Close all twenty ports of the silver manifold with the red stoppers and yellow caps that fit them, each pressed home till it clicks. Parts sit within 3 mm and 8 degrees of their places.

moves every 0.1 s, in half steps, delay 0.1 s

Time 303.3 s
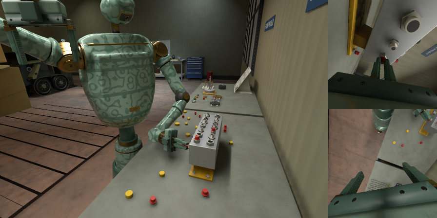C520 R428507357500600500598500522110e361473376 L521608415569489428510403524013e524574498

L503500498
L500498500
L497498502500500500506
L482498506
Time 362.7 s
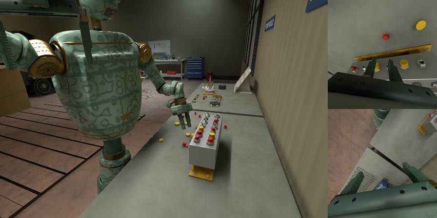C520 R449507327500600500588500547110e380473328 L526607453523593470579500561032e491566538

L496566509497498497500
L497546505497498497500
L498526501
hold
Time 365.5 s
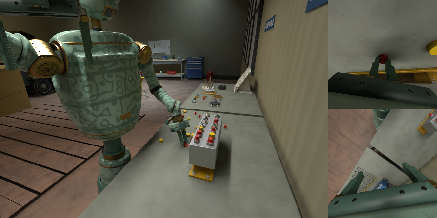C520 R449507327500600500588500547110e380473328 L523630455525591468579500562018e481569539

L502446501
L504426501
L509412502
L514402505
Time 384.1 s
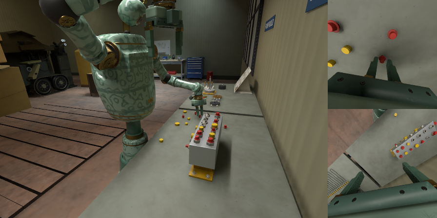C520 R500507390500600500573500569110e433473373 L564631558508598481592500539025e499561604

hold
hold
L500500500500500500475
hold
hold
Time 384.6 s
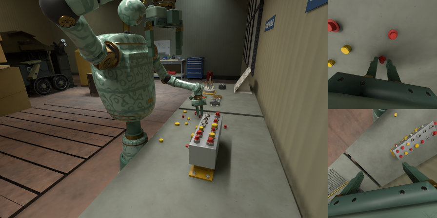C520 R500507390500600500573500569110e433473373 L564631557508598481592500539020e499562604

hold
L498496500
L498482500
L498464498
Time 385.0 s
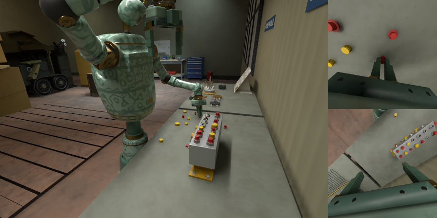C520 R500507390500600500573500569110e433473373 L564631557508598481592500540011e499562604

L498442482
L496428462
L492418442500502500500e526488496
L491416428e534494484
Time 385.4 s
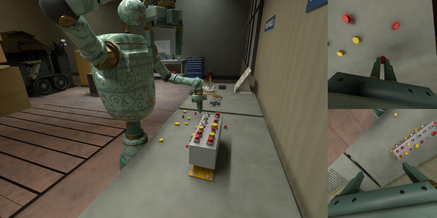C520 R500507390500600500573500569110e433473373 L564618552509598481592500540011e502558606

L491420416e544498472
L491424410e552500460
L491428406e556502448
L489434402500502502500e558502438
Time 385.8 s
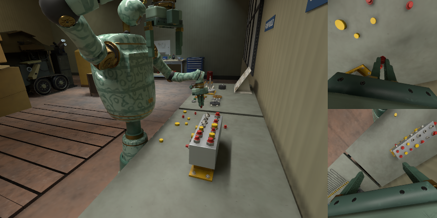C520 R500507390500600500573500569110e433473373 L562602534509598481592499540011e510557601

L489442398e561502428
L489448396e559500422
L489454392e555496414
L487460390e549494408
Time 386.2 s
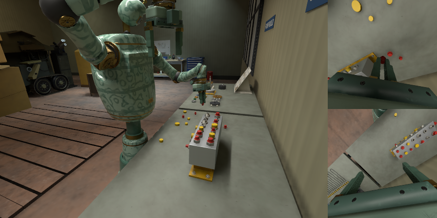C520 R500507390500600500573500569110e434473373 L560590513509598481592499539011e522557587

L487466390e543492402
L487470388e537490398
L489474386e527488394
L489480388e517488394
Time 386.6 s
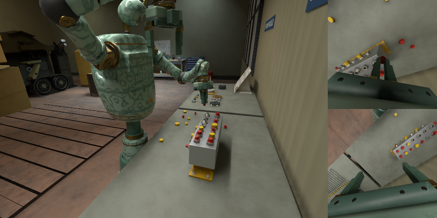C520 R500507390500600500573500569110e434473373 L557583489509598481592499539011e532556566

L487488394498500502500e507488400
L489496406e497492412
L493508430
L494518454
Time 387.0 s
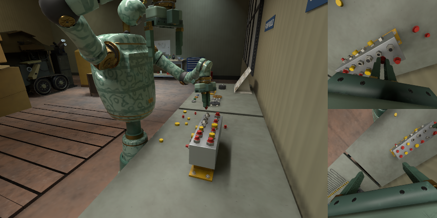C520 R500507390500600500573500569110e434473373 L555581468508598481592500539011e534553545

L498514480
hold
hold
hold
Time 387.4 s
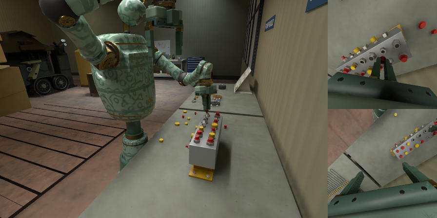C520 R500507390500600500572500569110e433473373 L555583463508598481592500539011e532553540

L498500500
hold
L498510500
L498528500
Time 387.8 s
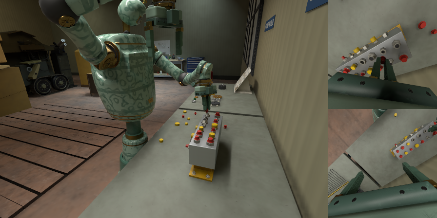C520 R500507390500600500573500569110e433473373 L555584463508598481592500539011e532553540

L498540500
L500542500
L500538500
L500530500
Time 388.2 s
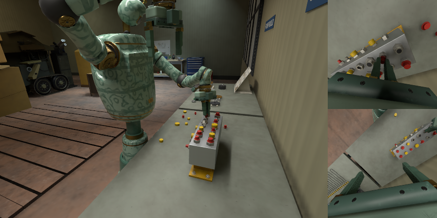C520 R500507390500600500573500569110e433473373 L555592463507598481592501539011e529557540

L500526502
L500528502
hold
L500524502
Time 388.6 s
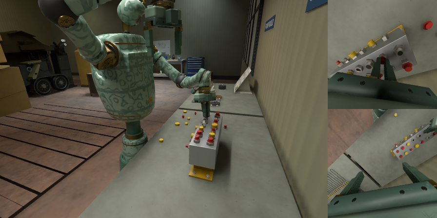C520 R500507391500600500572500569110e433473373 L554593463509597480592500539011e528558541

hold
hold
L502502500
L500504502
hold
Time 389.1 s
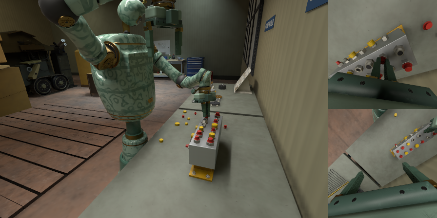C520 R500507390500600500573500569110e433473373 L554593463508598480592500539011e529558541

L500502502500498500510
hold
L502498500502500500500
hold
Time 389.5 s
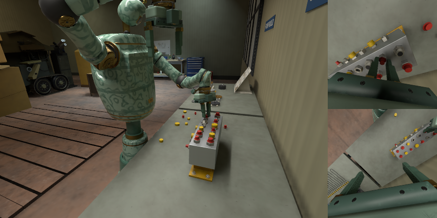C520 R500507390500600500573500569110e433473373 L555594463508598481592500540021e528558541

L498492500500500500503
L498482502
L500468508
L502464532502498500500
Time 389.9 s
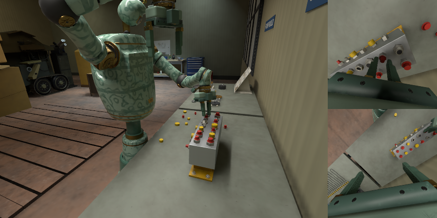C520 R500507390500600500573500569110e433473373 L555591464508598481592500540024e529557540

L502470562504496502500
L503488592504494502500
L503504608504494504500e499508592
L505514616506494504500e491508596
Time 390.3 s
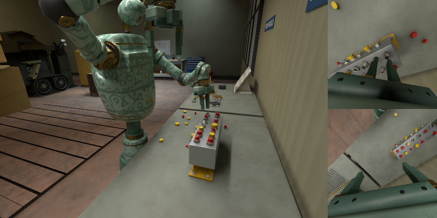C520 R500507390500600500573500569110e433473373 L555586478508598483591500543024e532555550

L505520616506492504500e485504598
L503524616506492504500e479502600
L503526614506494504500e473498596
L503530614506494504500e467496592
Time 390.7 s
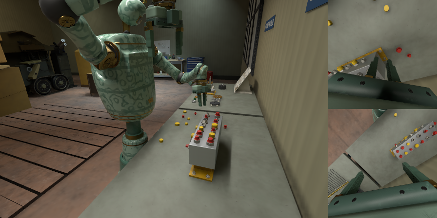C520 R500507390500600500573500569110e433473373 L556590502506599486588501547024e529557571

L503534612506492504500e463494588
L503538608506492502500e459492582
L505540608506492502500e455488578
L505542608506492504500e453484572
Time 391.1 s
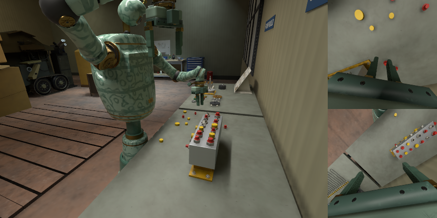C520 R500507390500600500573500569110e433473373 L557598525505599491586501552024e521556590

L503544606506492504500e456482566
L503544604506492502500e458480560
L503544606506494502500e458478556
L505544606506494502500
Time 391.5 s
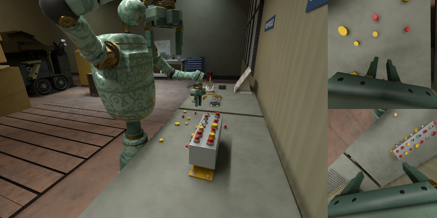C520 R500507390500600500573500569110e433473373 L558607548503600495583501556024e512552605

L505546602506492502500
L503546594504492502500
L503546582504494502500
L502542558504496502500
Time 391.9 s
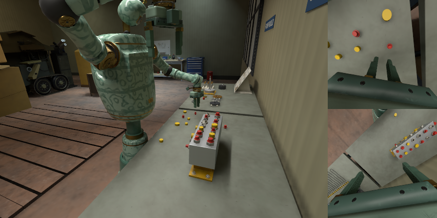C520 R500507390500600500573500569110e433473373 L559617569501600498580501560024e505547614

L500536534504496500500
L500522516
hold
L500500500500500500500
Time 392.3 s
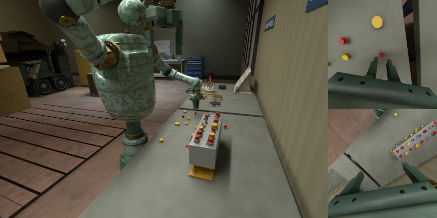C520 R500507390500600500573500569110e433473373 L559623575500600500579500562024e502548615

hold
L498502498
L496516498
L492530500
L494532500
L498528500
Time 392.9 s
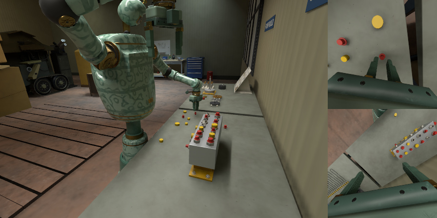C520 R500507390500600500573500569110e433473373 L558627575500600500579500562024e502550614

L500520500
L500512500
L500506500
L500504500
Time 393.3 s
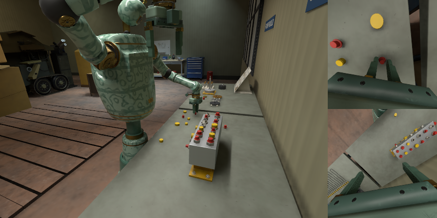C520 R500507390500600500573500569110e433473373 L558631575500600500579500562024e501552612

hold
hold
L498498500500500500476
hold
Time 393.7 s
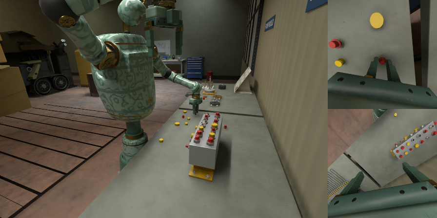C520 R500507390500600500573500569110e433473373 L558632575500600500579500562024e501552612

hold
hold
L500498500
L500484500
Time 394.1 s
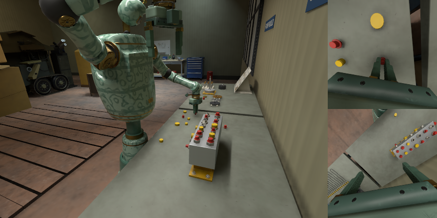C520 R500507390500600500573500569110e433473373 L558632575500600500579500562011e501552612

L500466500500500496500
L502446496498504486500e488470528
L506434486496506474500
L504434462496508468500
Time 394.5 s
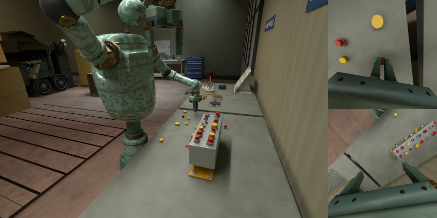C520 R500507390500600500573500569110e433473373 L559625575505600500579497561011e500548615

L500440438496510464500
L493454422496510462500
L485466414496510460500
L479478410496510462500e460560472
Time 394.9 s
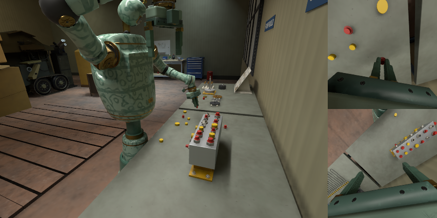C520 R500507390500600500573500569110e433473373 L559613563530595495580478556011e496545619

L477484410494510462500
L475490410494510460500
L475492410496510460500
L473492408496510460500
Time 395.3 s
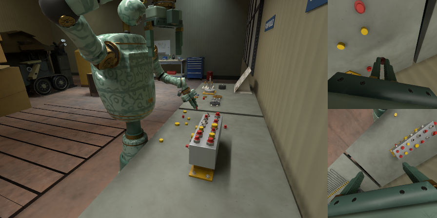C520 R500507390500600500573500569110e433473373 L554609544554583489575458551011e487558612

L473494408496510460500
L471496410496510460500e460546446
L471498410494510462500e468538448
L471498408494510462500e472536446
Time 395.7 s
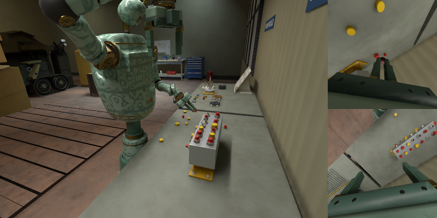C520 R500507390500600500573500569110e433473373 L548607524575564482564439548011e477570600

L471500410496510462500e476532444
L469502410496510460500e482528442
L467502410496512460500e488526440
L469504410496512462500e494524438
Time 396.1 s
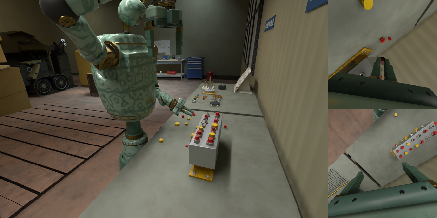C520 R500507390500600500573500569110e433473373 L542607505588540475547425547011e472577588

L471508412496510462500e503522432
L479510416496510464500
L491510424498510468500
L506508442498508476500
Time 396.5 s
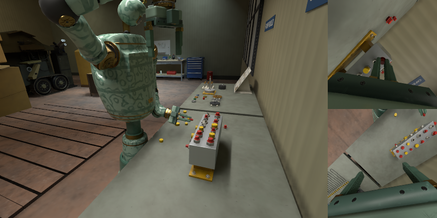C520 R500507390500600500573500569110e433473373 L535607486594513467528416547011e472582573

L516506464498506484500
L514504484500504492500
hold
hold
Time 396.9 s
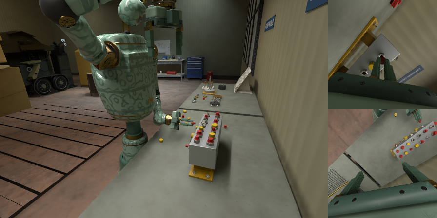C520 R500507390500600500573500569110e433473373 L537608477593500463519414547011e476584565

hold
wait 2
L500500502
L500502502
hold
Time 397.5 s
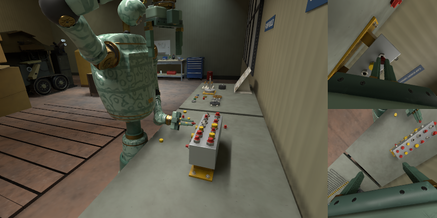C520 R500507390500600500573500569110e433473373 L537609477593500463519414546011e476584565

hold
hold
L508496494
L520492482
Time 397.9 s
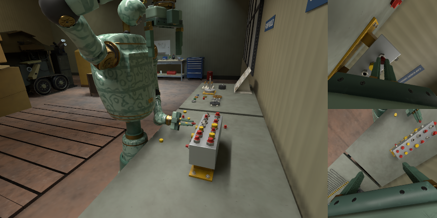C520 R500507390500600500573500569110e433473373 L537609477593500463519414546011e476584565

L530492476
L532496478
L532498484
L528498490
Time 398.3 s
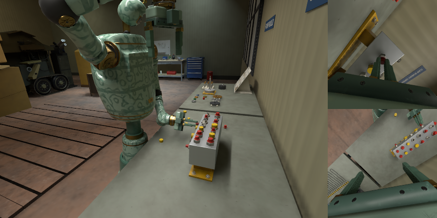C520 R500507390500600500573500569110e433473373 L544608473593500463519413547011e479584561

L526498490
L530498490
L528498490
hold
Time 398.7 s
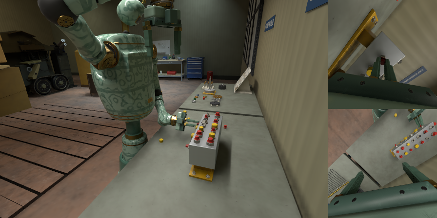C520 R499507391500600500572500569110e433473373 L545608473593501463519413546012e481584559

L524498490
hold
hold
hold
L506500498
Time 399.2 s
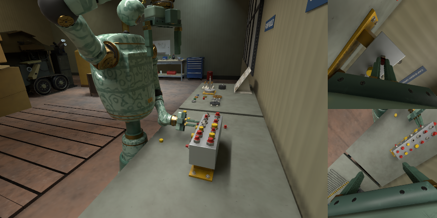C520 R499507391500600500572500569110e433473373 L545608473593500463519413546011e481584559

L506498498
hold
L504498498500500500510
hold
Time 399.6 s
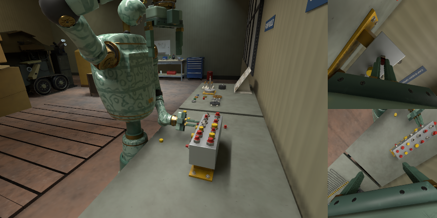C520 R500507390500600500573500569110e434473373 L545608473593500463519413546011e480584560

L502498498
hold
L494500502500500500506
L482500508
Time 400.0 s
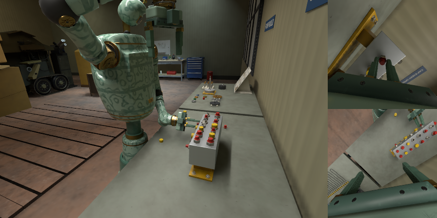C520 R500507390500600500573500569110e433473373 L546608472593500463519413546021e480584559

L470500516500500502500
L460498530500500510500
L458496546498498520500
L471496568496496530500
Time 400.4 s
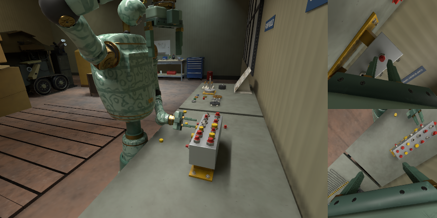C520 R500507390500600500573500569110e433473373 L540608476593503463521414546027e476584564

L489494582496496534500
L511494584496496536500e491480580
L527494582496494536500e507476572
L545496572496494536500e524478558
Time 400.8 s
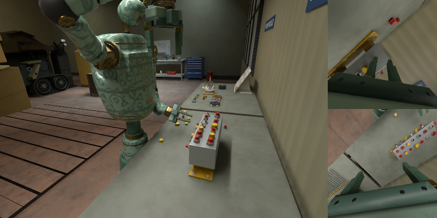C520 R500507390500600500573500569110e433473373 L537607492590525465540423549027e471581580

L560498560496496536500e538480546
L570502549496496536500e554482530
L578502539498496538500
L582504529498496538500
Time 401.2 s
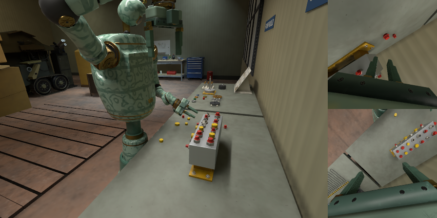C520 R500507390500600500573500569110e433473373 L549607505582547467557437553027e479576590

L584506521496496538500
L586508515496496538500
L586510511496496538500
L584512505496496538500
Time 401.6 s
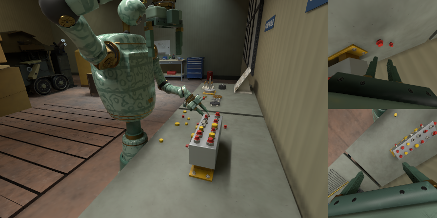C520 R500507390500600500573500569110e433473373 L568609510567567469570455556027e495572590

L586514501496496540500
L584516495496496540500
L580520489496496538500
L570530485496496534500
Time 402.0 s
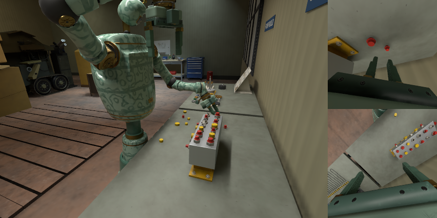C520 R500507390500600500573500569110e433473373 L586612510547582469578478559027e513567582

L556534482496496530500
L534536488498498524500
L516530494498498518500
L504520498
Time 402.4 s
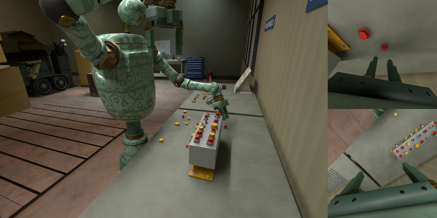C520 R500507390500600500573500569110e433473373 L599619507529590468579496561027e525562568

L500506500500500502500
hold
L498500500
hold
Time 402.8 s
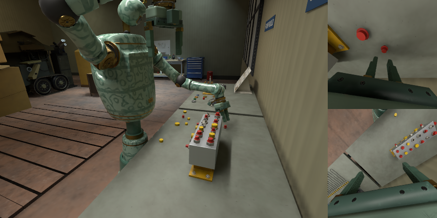C520 R500507390500600500573500569110e433473373 L599622507525591468579500562027e527561565

hold
hold
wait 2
L498516504
L496534508
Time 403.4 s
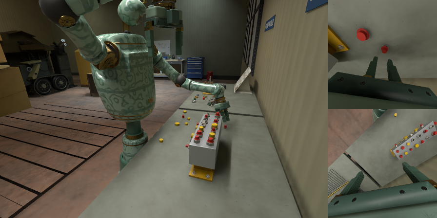C520 R500507390500600500573500569110e433473373 L599622507525591468579500562027e526561565

L498538506
L500530502
L500520500
L498514500
